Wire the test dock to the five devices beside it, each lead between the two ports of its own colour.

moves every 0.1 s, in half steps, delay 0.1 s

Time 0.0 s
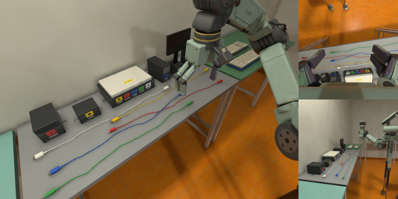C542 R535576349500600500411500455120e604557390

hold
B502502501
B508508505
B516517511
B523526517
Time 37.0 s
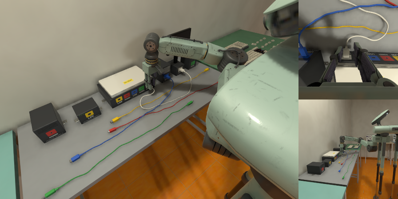C542 R496626423494600506425500434035e586584399

R464486440499462498500
R457496437500460500500
R453500438500460500500
R454500440498462501500e462502513
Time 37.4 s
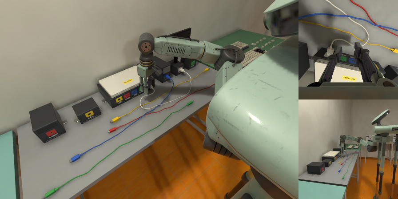C542 R489625412494600505444501417035e582583401

R454502440498462501500e459502512
R455502441498462501500e457502512
R454502440500460500500e449502512
R451500439500460500500e448498510
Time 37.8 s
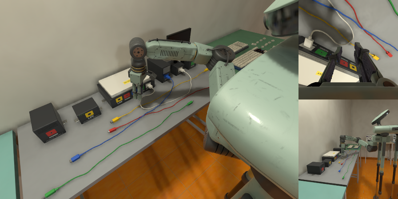C542 R479625399492600503469500405035e573584403

R453500438500460500500
R454502440498462501500
R454502440498460501500
R454502440500460500500
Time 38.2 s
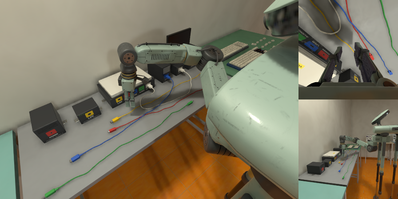C542 R469625386492600500497500400035e562584405

R454502440500462500500e440498502
R453506438500462500500e438500500
R455514441500462500500e437508499
R455520441500460500500e436512497
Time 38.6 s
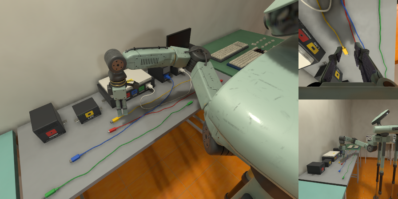C542 R460626374492600499525500403035e549584406

R458526446498462501500e442514495
R462528451498464501500
R476520470498478501500
R491508487
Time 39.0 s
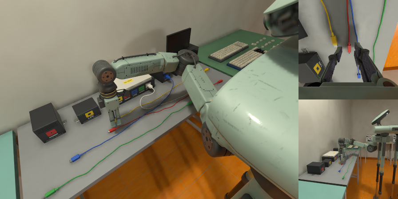C542 R451632363493600496550500413035e535588405

hold
R500498500500500500500
hold
R500504500500500500489
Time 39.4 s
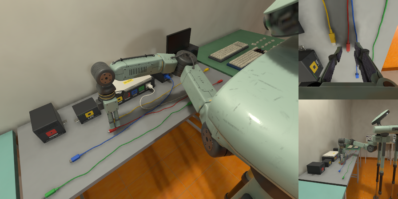C542 R451632362493600496550500414035e534588405

R499526498
R496548498
R493556497
R496546498e496518501
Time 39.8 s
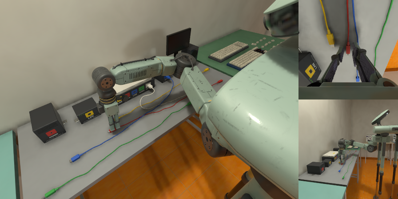C542 R450638362493600496550500414024e534591405

R499526498
hold
R500502500
R500500500500500500476
hold
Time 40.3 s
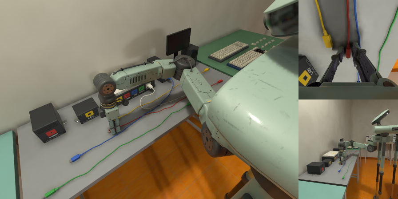C542 R450643362493600496550500414024e534593406

hold
hold
hold
hold
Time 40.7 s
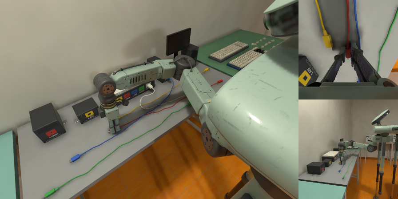C542 R450643362493600496550500414012e534593405

hold
hold
hold
hold
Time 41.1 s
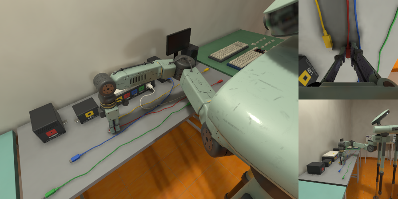C542 R450643362493600496550500414012e534593405

R500474500500508500500
R497446500500516500500
R492434499502526499500
R484438495502534499500e481452487
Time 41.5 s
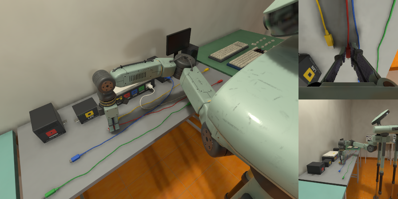C542 R450638362493600496546500411012e534591405

R467450489502538499500e468454483
R454462484499538498500e452462478
R443478482499536498500e442472475
R439492480502536499500
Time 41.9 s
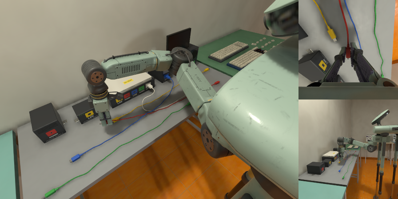C542 R443626359494600498519499402012e524581400

R436498480502538499500
R438500479500538500500
R438500479500538500500
R438502479501538502500e445486466
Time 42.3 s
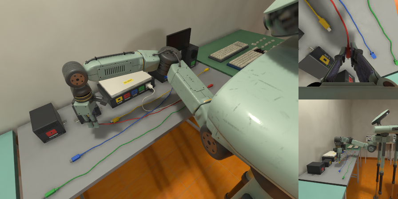C542 R430626355495600500492500400012e511578394

R438500479501536502500e446486463
R438500479500536500500e445492461
R438500479500536500500e445496458
R438500479500538500500e446498456
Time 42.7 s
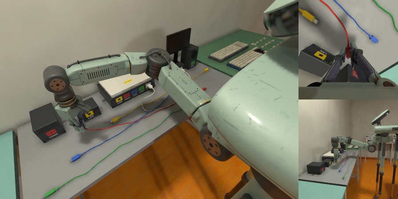C542 R416626351496600502466500406012e499576385

R439500480500536500500e447500454
R436500480500538500500e446500450
R438502479500536500500
R438502479500538500500
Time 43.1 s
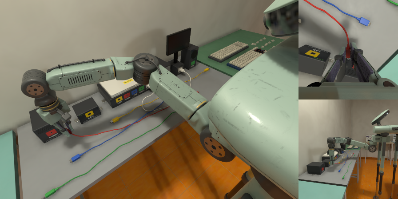C542 R405626347497600502445500416012e490576378

R440510482501536502500
R442520485501534502500
R455536493498528501500
R472544498498520501500
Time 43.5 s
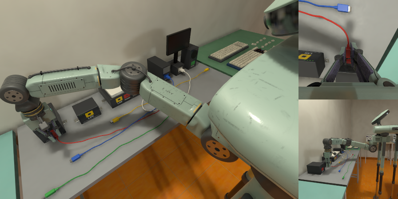C542 R393628343498600503425501434012e480579366

R487530502
hold
R500500500
hold
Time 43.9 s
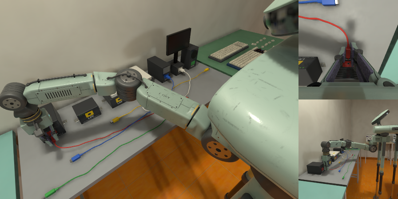C542 R388634343498600502420500441012e477583363

R500500503
R493500510
R484500519e491498484
R484500519
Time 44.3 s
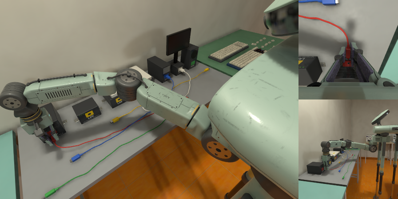C542 R388634344498600502420500440012e477583363

R486498515
R489498513
R489500515
R485500521
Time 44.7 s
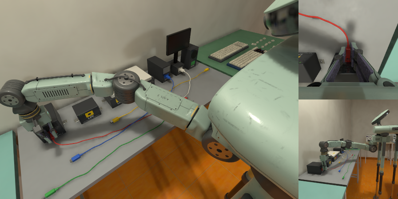C542 R385633347499600502420500440012e474583359

R482502523
R484502522
R489502515
R496502508
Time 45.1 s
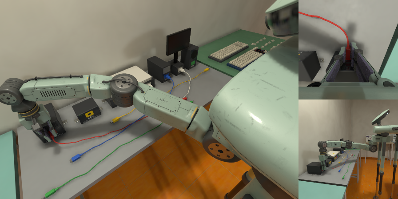C542 R384633348500600501420501440012e473584357

R502502499
R503502498
hold
hold
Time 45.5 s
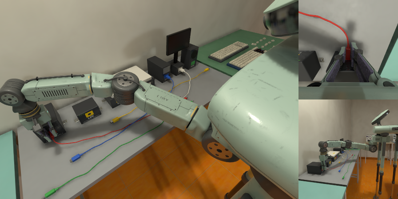C542 R384633348498600502420500440012e474584360

R502500499502502499510
hold
R502500499499500498500
hold
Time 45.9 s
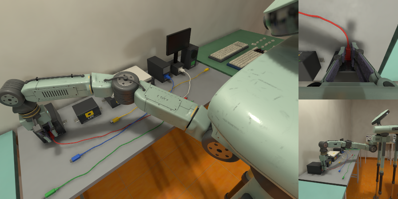C542 R385633348498600503419500441018e474584359

R502498499
R515478489500496500500
R530456483501488502516e520468525
R544454493501476502500e535464541
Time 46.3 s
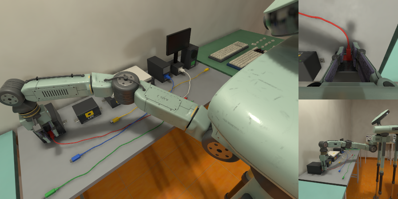C542 R386632347499600502420500440022e475583360

R552468507500468500500e545470552
R556484519500464500500e548484559
R559492527500462500500e552492561
R558498532500460500500e553498560
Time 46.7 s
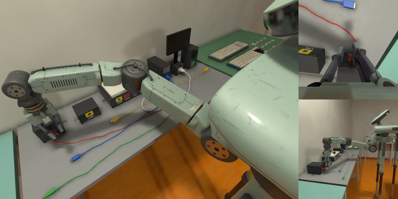C542 R397625348496600503437500423029e486576374

R556500533500460500500e553500556
R555502532500462500500e551500550
R558502532500462500500
R557500531500462500500
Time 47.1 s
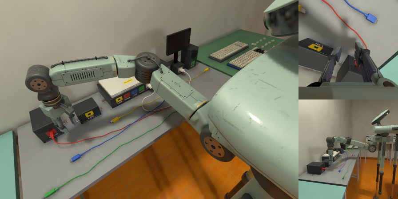C542 R409625355495600502461500408038e498576385

R555500532500460500500
R555502532499462498500
R556502533499462498500e556506536
R558500532500462500500e558500532
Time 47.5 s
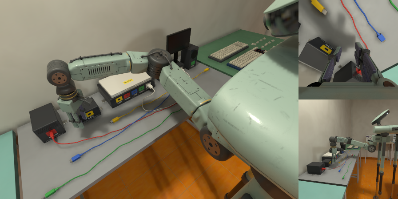C542 R421625361494600500488500401038e509578393

R557500531500462500500
R557502531500462500500
R555504532500462500500
R555506532500462500500
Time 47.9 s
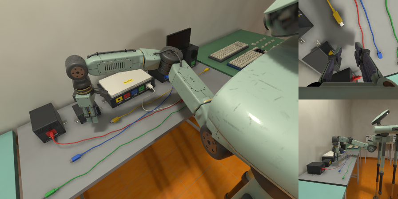C542 R431625367493600499512500401038e519580398

R555508532500462500500e559518524
R554514530500462500500e557518521
R554520530500462500500e558522519
R550524528498462501500e555530517
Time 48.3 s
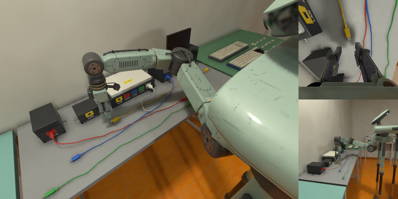C542 R444627374493600497542501409038e534585404

R547526528497464500500e549528514
R530518518499476498500
hold
hold
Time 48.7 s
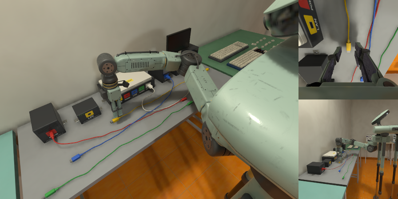C542 R452632379493600495559500419038e541589406

hold
R498524497500500500487
R496550495
R496558495
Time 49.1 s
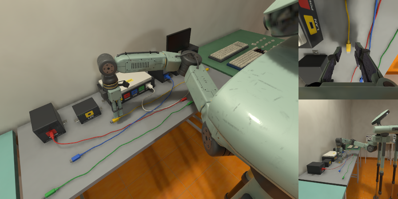C542 R452633379494600495560500420037e540590406

R496546498
R499526498
hold
R500500500
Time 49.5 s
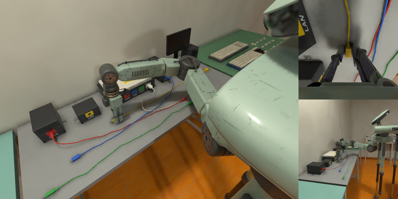C542 R451643378494600495560500420025e540595407

R500500500500500500475
hold
hold
hold
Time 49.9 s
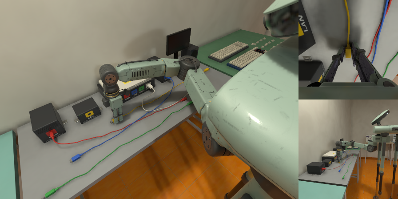C542 R451643378494600495560500420018e540595407

hold
hold
hold
hold
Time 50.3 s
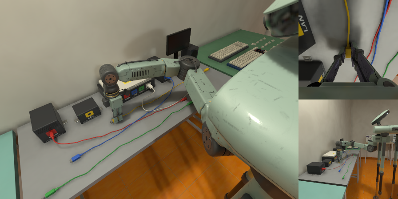C542 R451643378494600495560500420015e540595407

R498480501500508500500
R498464501500518500500e500472497
R500460500500528500500
R500468500500536500500
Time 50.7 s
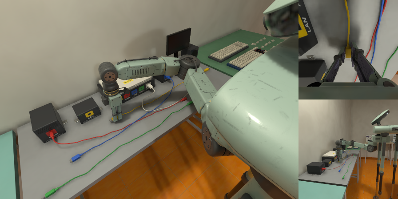C542 R451638378493600496553500415015e540591406

R501474502500540500500
R502474503500542500500
R504474505500540500500e505476496
R503476508500538500500e506472495
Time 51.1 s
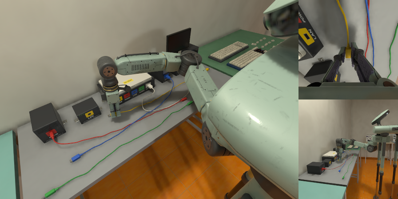C542 R451633378492600497530500405015e541588406

R505478511500540500500
R509478513500540500500
R511482515500540500500
R510486517500540500500
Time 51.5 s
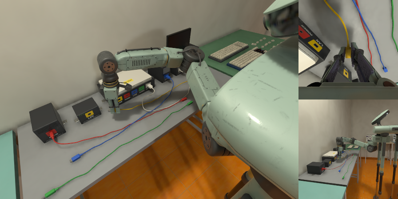C542 R452628380492600500502500400015e543583405

R512490521500540500500e515480497
R514494522500540500500
R515496521500540500500
R512500521500538500500
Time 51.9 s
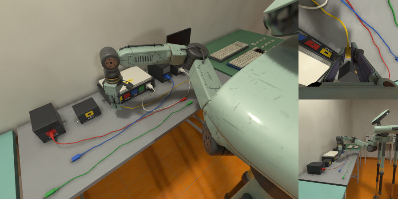C542 R455626384492600502473500404015e546580405

R514502522500540500500
R514504522500540500500e515488497
R512508521500540500500e512486496
R510510520499540498500
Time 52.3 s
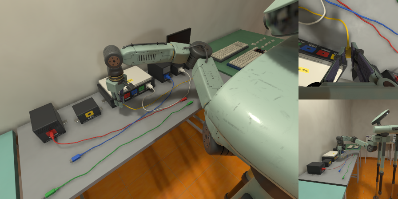C542 R458626389493600504447500415015e549578404

R509514519500538500500
R507520517500538500500
R505530514502530499500
R501534512500522500500
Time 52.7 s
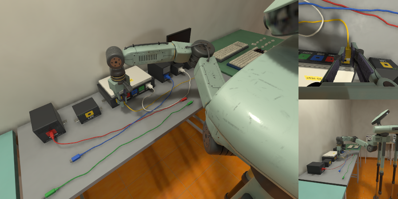C542 R459629393494600506426500433015e551577404

R499526506
hold
hold
hold
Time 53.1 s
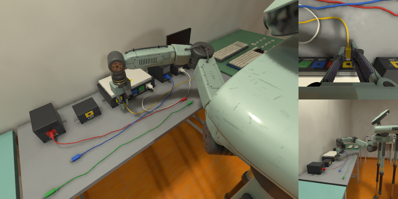C542 R460634394495600506420500441015e551579405

hold
R491498511e490492497
R484498522
R484500522
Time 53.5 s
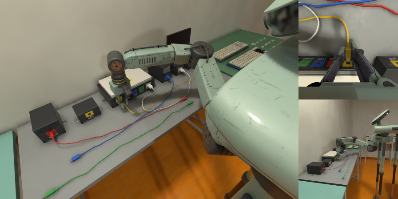C542 R458634396495600506420500440015e550579405

R489502515
R489500515
R486500518
R483500525
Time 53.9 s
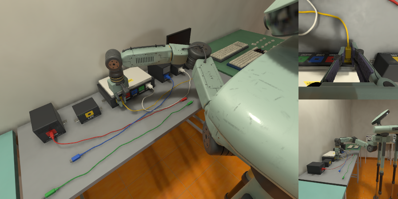C542 R456634399496600506420500440015e548579405

R482500526
R482500526504502502500
R489502518
R496500508
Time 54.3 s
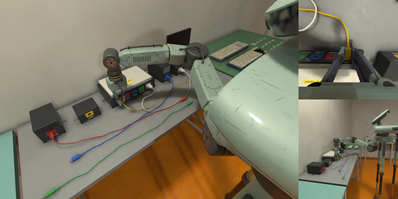C542 R455634400497600504420501440015e546580405

R502500499
R503500498
hold
hold
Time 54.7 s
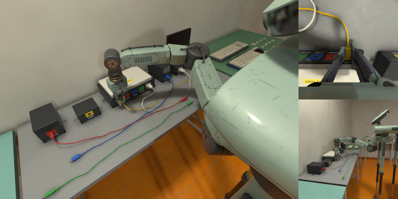C542 R455634400495600506420500441015e547580405

R502498499500500500510
hold
hold
hold
R503498498500502500500
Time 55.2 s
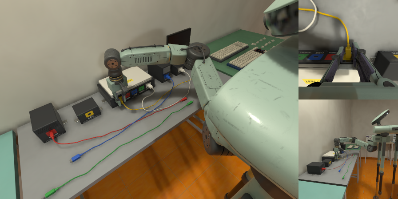C542 R455634400495600506420500440025e547580405

R515478489500506500500e514480495
R530456480500512500510e526468491
R544454483500522500500e537466490
R555466490500532500500
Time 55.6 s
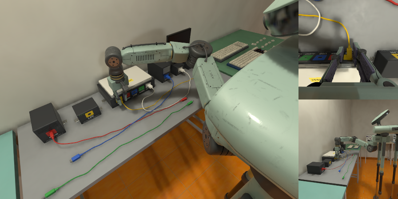C542 R459628397495600507416500445027e552575403

R560482498500538500500
R564492503499538498500
R565498507499538498500
R565500512500538500500e561486485
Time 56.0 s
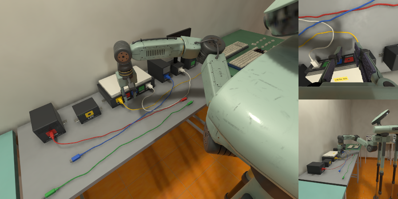C542 R470625397497600508406500466035e561572402

R567500511500538500500e563486481
R567500511499538498500e560488481
R564502510499538498500e558492481
R565500512499538498500e561492478
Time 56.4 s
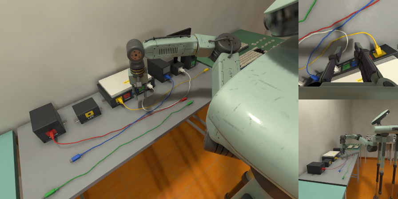C542 R485625399500600508400500496035e577569398

R566500509500538500500e559504479
R567500511500538500500e558526488
R567502511499538498500e557526486
R567502511499538498500
